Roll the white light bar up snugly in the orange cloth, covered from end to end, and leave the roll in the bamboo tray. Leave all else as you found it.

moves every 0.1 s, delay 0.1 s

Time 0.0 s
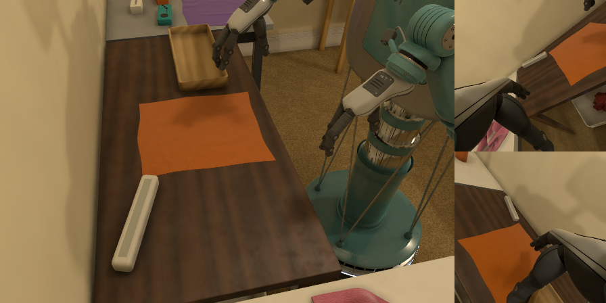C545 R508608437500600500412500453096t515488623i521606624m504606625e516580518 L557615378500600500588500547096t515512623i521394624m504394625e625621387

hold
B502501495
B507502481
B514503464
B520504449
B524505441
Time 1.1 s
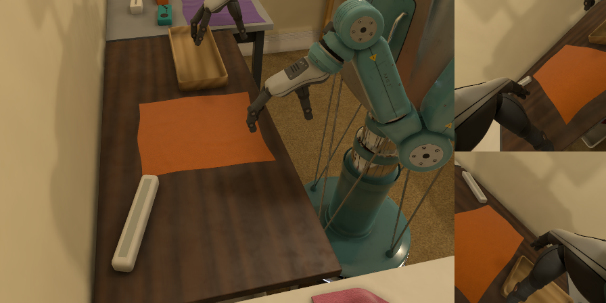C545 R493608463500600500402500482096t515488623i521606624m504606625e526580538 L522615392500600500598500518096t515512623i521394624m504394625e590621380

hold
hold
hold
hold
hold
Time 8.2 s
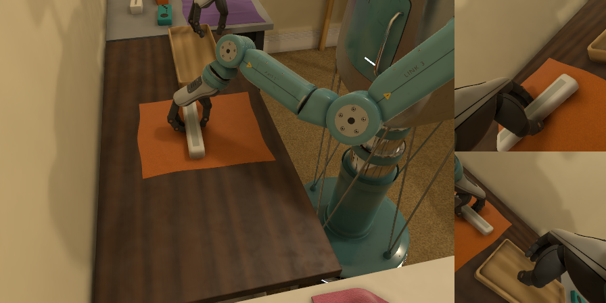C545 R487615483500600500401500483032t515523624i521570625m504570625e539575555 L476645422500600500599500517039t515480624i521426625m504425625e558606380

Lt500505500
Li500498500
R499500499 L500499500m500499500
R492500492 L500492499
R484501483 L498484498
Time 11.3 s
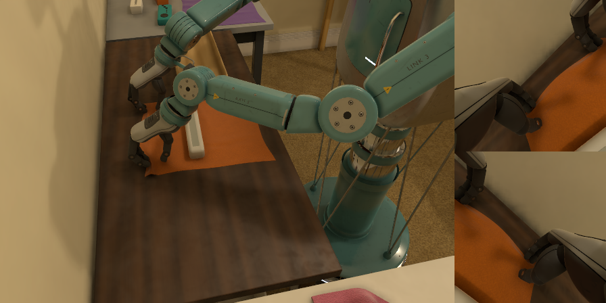C545 R448647441500600500402500483020t514529625i521562625m504564625e520587500 L457647394499600500599501517021t515472624i521435625m504437625e549596372

R503504502500500499500t501506500i500495500m500496501 L504504501t500497500i500503500m500504500
R503504502t501507500i500494500m500496501 L504504500501500498500t500497500m500504500
R503504501501501498500t500507500i500494500m500495500 L504504500t500497501i500503501m500504501
R503504501t500507500i500494500m500494500 L504504500500500498500t500497501m500504501
R503504501t500507499i500494499m500495499 Lt500496500i500503500m500505500
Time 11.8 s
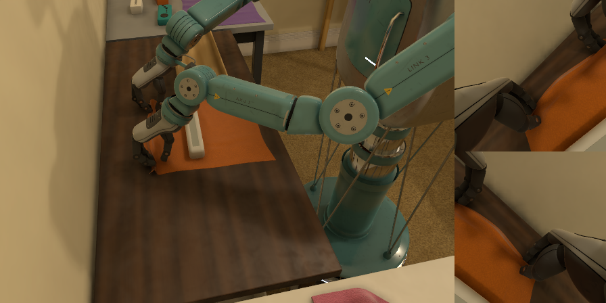C545 R449647441501600500401501483007t515535625i521555626m504558626e520587500 L458647395501600501599499517012t515468624i521439625m504443625e550597372

R503504502500500499500t501508499i500494499m500495500 L504505500500500498500t500494500i500505500m500505500
Rt501508499i500495499m500495500 Lt500494500m500505500
Rt501503499m500495500 Lt500494500i500504501m500505500
Ri500498499m500495500 Lt500493499i500505500m500505500
Rt501506498i499495498m500499499 Lt500492499i500506500
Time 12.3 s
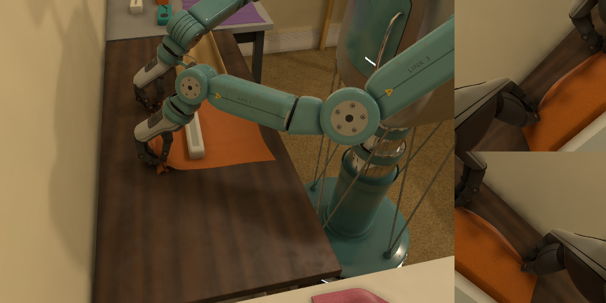C545 R450647441502600500402502483000t515539626i522551626m504551626e520588501 L459646395502600501599498517000t515462625i521445626m504450626e550597371

Rt501514496i499492497m500498498 Lt500493500i500506499
Rt502520493i499489496m500497497 L502505499t500494500i500506499
Rt502521492i499488495 Lt501492497i500506498m500504499
Rm500496498 Lt501484494i499510496m501506497
Lt502479492i498512495m501507496
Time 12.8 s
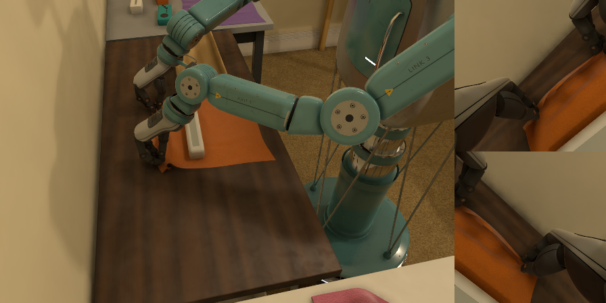C545 R450647441502600500402502483000t515539625i523550626m504550624e520588501 L459646395502600501599498516000t515459626i521451625m504452626e550597371

hold
Li499512495
hold
L501504499t503482493m500505497
L501501499t502493497i500501499m500496499
L500497499t501510500i500488501m500481503
L499494499500500500500t501519500i501483500m500480501
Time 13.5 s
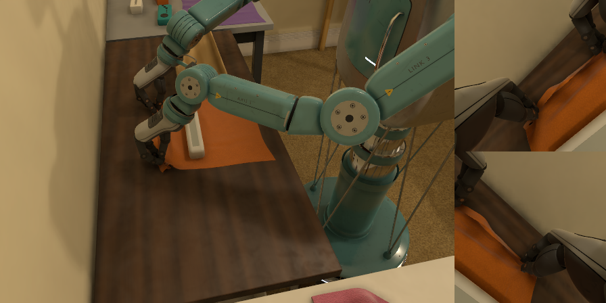C545 R450647441502600500402502483000t515540625i524549625m504550624e520588501 L459646395503600501599497517000t514457625i521449626m504452624e550597371

L497491499500500501500t501519500i500482500m500486500
L496492499m500490499
L495494500499500501500
L495499500m500496500
L496504500500500501500
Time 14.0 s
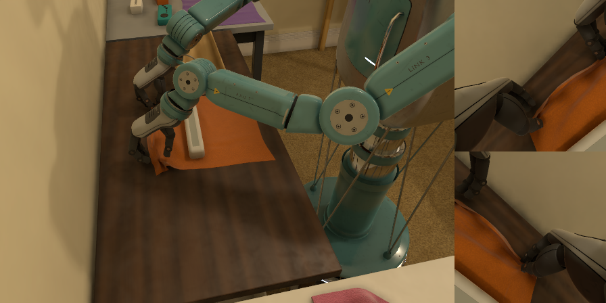C545 R450647441502600500402502483000t515540625i524549625m504550624e520588501 L458643394501600500599499517031t515476625i521430626m504431625e549596371

L498507499
L499507500
L499505500500500501500
L500504500
L500504499
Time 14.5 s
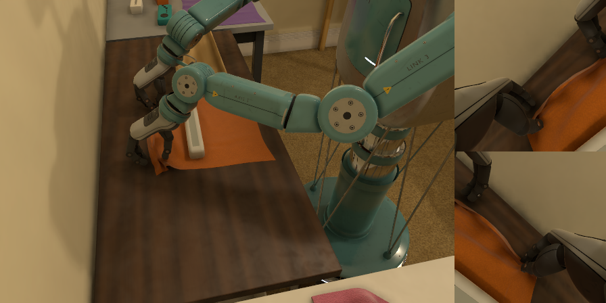C545 R450647441503600500402502483000t515540625i524549625m504550624e520588501 L457645394500600500599500517032t515477625i521430626m504430625e549596372

L499504500
L499504500
L499504500
hold
hold
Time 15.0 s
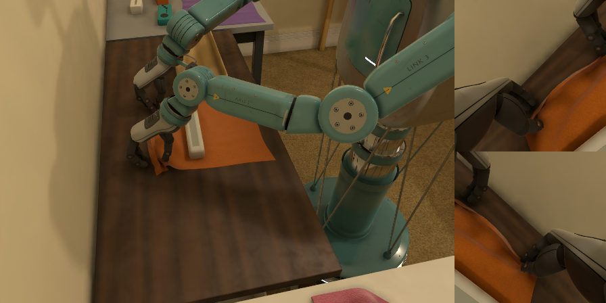C545 R450647441502600500402502483000t515540625i524549625m504550624e520588501 L457647394499600500599500517032t515477625i521430626m504430625e549596372

L501504500t500495500i500505500m500504500
L502505500t500494500i500506500m500505500
L502505500t500494500i500507500m500505500
L503505500t500494500i500507500m500505500
L503505499500499499500t500494500i500507500m500505500
L503505499t501494500i500507500m500505500
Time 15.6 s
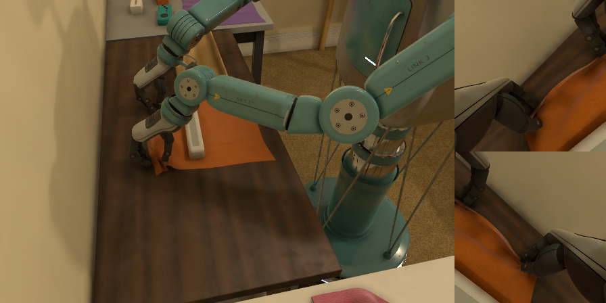C545 R450647441502600500402502483000t515540625i524549625m504550624e520588501 L458647395500600500599500517021t514473625i521438626m504436625e550597372

L503505500500500499500t501493499i500507499m500505500
L504505500t501493499i500508499m500505500
L503505500500500498500t501493500i500507500m500505500
L503505500i500505500m500505500
L503505500500500498500t500494500i500506499m500505500
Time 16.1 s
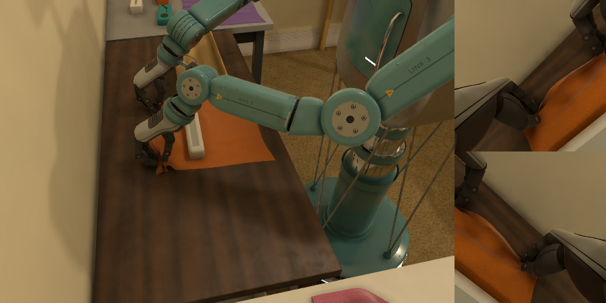C545 R450647441502600500402502483000t515540625i524549625m504550624e520588501 L459647395501600501599499517006t515466625i521447626m504443625e550597371

L504505500t500493500m500505500
Lt500493500m500506500
L503505499t500499499i499503499m500506499
Lt501492498i499506498m500503499
Lt502486495i499510496m500504497
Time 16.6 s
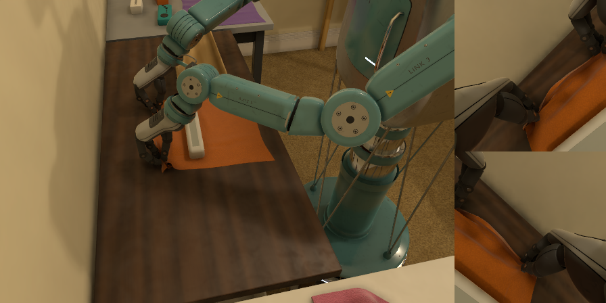C545 R450647441502600500402502483000t515540625i524549625m504550624e520588501 L460647395502600501599498517000t514462626i521449626m504450626e551598371

Lt502480493i498513495m501505497
Lt502479492i498514494
hold
hold
hold
hold
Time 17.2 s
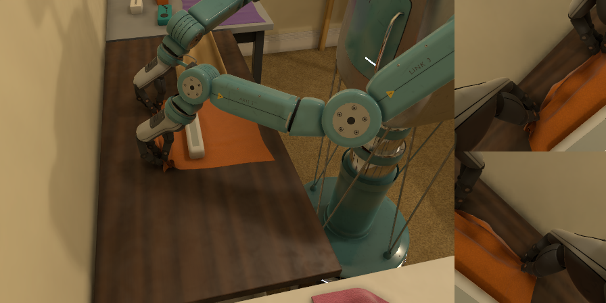C545 R450647441502600500402502483000t515540625i524549625m504550624e520588501 L460647395502600501599498517000t515461625i523451625m505450626e551598371

hold
R503495501500500501500 L503497500499500501500
R507486501500500502500 L506489502499500502500
R511477502500500502500 L509481503
R516474503 L514478503
R523476504 L519479503
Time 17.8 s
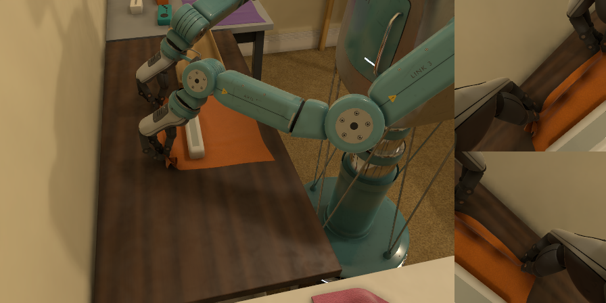C545 R454640442500600500401500483000t515540625i524549625m504549624e520588507 L463641396500600500599500517000t515461625i523451625m505450626e553600368

R529480505e502499522 L524481504
R533486506500500500500e504501521 L528487504e514508488
R534493506e507504519 L530492505e515509489
R532502506 L529499505e517510492
R528509505 L525505505e517511494
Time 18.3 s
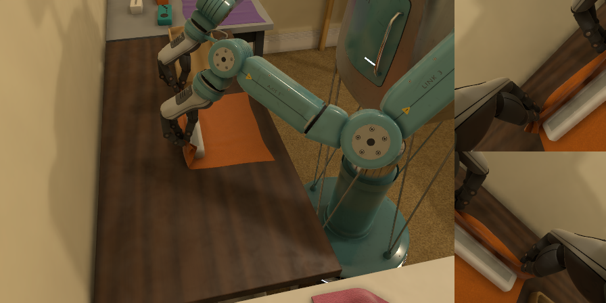C545 R470632444499600500401499483000t515540625i524549625m504549624e523589518 L477633398500600500599500517000t515461625i523451625m505450626e561605363

R520515503 L518511503e514509496
R512517502t502519493i496489495 L511514502t502481493i497512495m500505497
R505511501t501509497i497497499m501505501 L504510501t501491496i498502498m500497499
Rt500489500i499514501m500514501 L501503500500500500500t500511500i498485502m500487500
Rt501475500i500528500m500525501 Lt500526500i498469502m500475501
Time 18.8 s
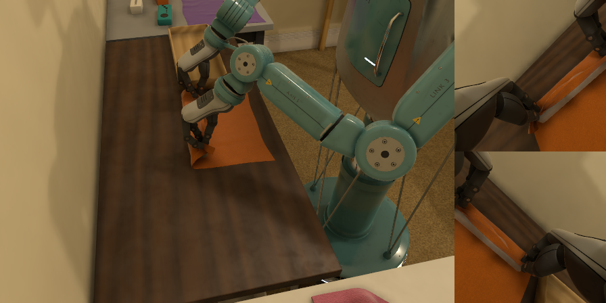C545 R477638446500600500401500483000t514540625i522551626m504552625e526592520 L484638399500600500599500517000t514460625i523450625m504448625e566608362

Rt501471499i499530499m500520500 L500500500t501529500i500472500m500479500
Rt500481499i499520499m500516500 Lt500519499i499482498m500484500
Rt500493499i499507499m500509500 Lt500507499m500491499
Lm500494500
hold
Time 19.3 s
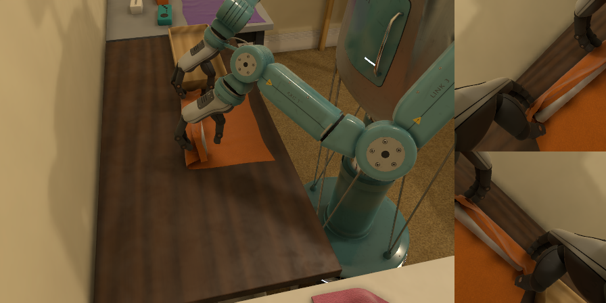C545 R477638446500600500401500483051t515513624i521580625m504579625e526592520 L484638399500600500599500517051t515487624i521420625m504422625e566608362

hold
R500499499 L500499500
R499493499 L499494500
R497488499500500499500 L497489500500500499500
R493487498500500498500 L494487500500500498500
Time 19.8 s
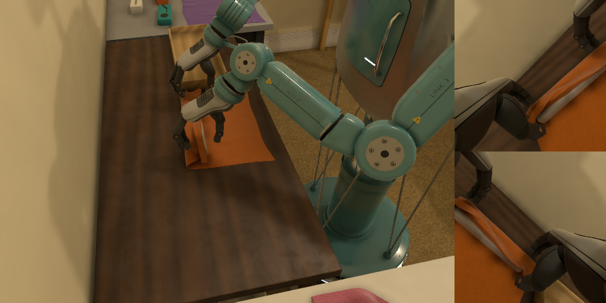C545 R477636446500600500402500483051t515513624i521580625m504580625e526592520 L484636399500600500599500517052t515487624i521419625m504420625e565608362

R489488496500500498500 L491488500
R487493495501500498500 L488493500501500498500
R485499495 L486499501
R485505495500500499500 L486505501500500498500
R487510495500500499500 L488510500
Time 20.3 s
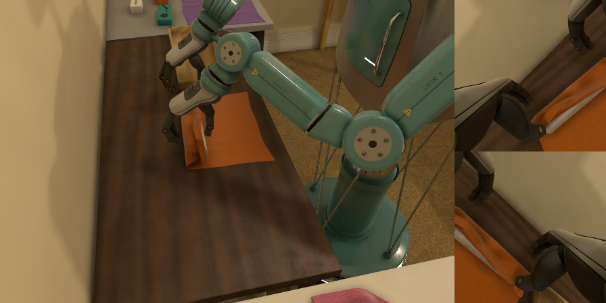C545 R470634443504600501402504483051t515513624i521580625m504580625e522589515 L477633400504600501598496517052t515487624i521419625m504420625e558604365

R491512497500500499500 L493513500500500499500
R495513498 L496513500
R498514499 L499513500
R500514500500500500500 L500513500
R501509500 L500509500
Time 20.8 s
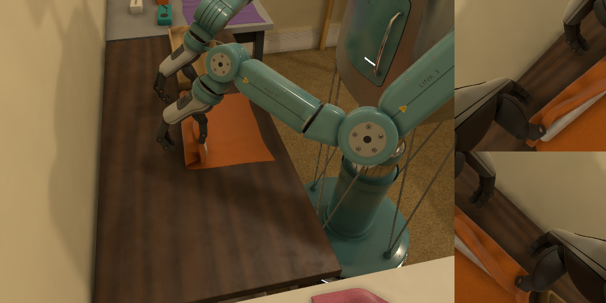C545 R467640442505600501402505483052t515513624i521580625m504580625e523591512 L475640400505600501598495517053t515488624i521419625m504420625e558604366

hold
hold
Rt501500501 Lt501499500
Lt501498500
R502505501 L502505500t501498501
R507505502t502500501 L507504501
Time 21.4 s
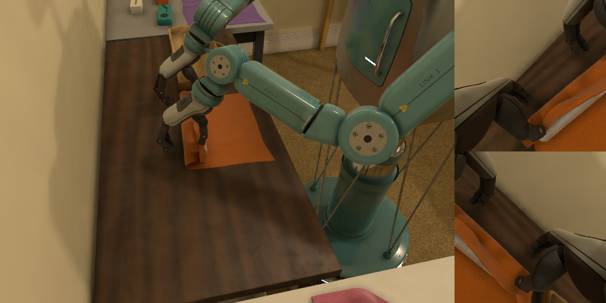C545 R468640442505600501402505483051t514514624i521580625m504580625e523591511 L475640400506600501598494517053t514487624i521419625m504420625e558604367

R514506503 L513505502t501498501
R516507504e505504509 L516506502
R515509504e505504508 L515508502500500500500
R512509503t501499500e505505506 L512510501t501501500
R510511502e505506505 L509510501
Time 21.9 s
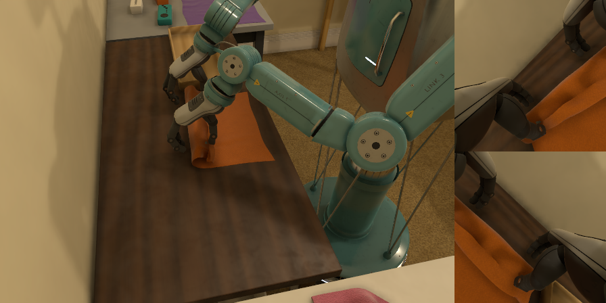C545 R475642443505600501402506483053t516512625i521580625m504580625e525592515 L482642401506600501598494517052t515486625i521419625m504420625e563607365

R507508502 L508507501
R507503502t500501499 L507503501
R506490501t499501499 L505490501
R503478501 L502477500
R493479499t499500500 L494478499
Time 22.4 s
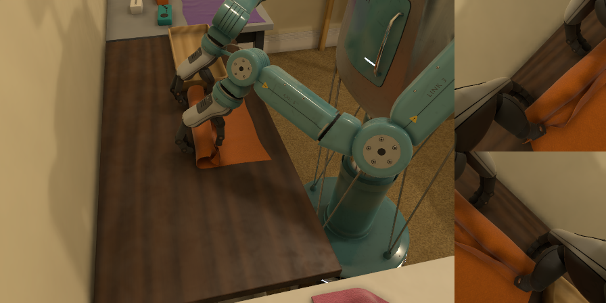C545 R478641444505600501402505483052t516513624i521580625m504580625e526593517 L485641401505600501598495517052t515486625i521419625m504420625e565609364

R486489497 L486489498
R487503497 L487503498e491493500
R493512499 L493512499
R498510500 L498510499
hold
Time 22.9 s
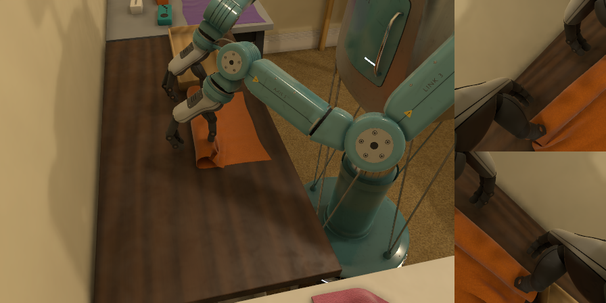C545 R473638443505600501402505483053t515512624i521580625m504580625e524591515 L480638401505600501598495517053t515487625i521419625m504420625e561605365

Rt501502500 Lt500499500
hold
R501505501t501503500 L501504500
R504505501 L504504500
R507505502 L508504501
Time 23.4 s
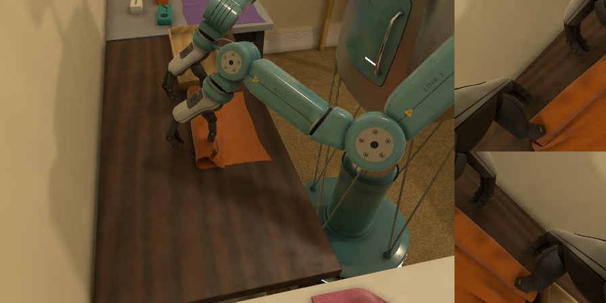C545 R473639443505600501402505483053t515512624i521580625m504580625e524591514 L480638401506600501598494517052t515487624i521419625m504420625e561605365

R512506503 L512506502t500499500
R514507503t501503501 L514507502
R513509503 L514509502
R511509502 L511509501
R510508502t501502500 L509507501
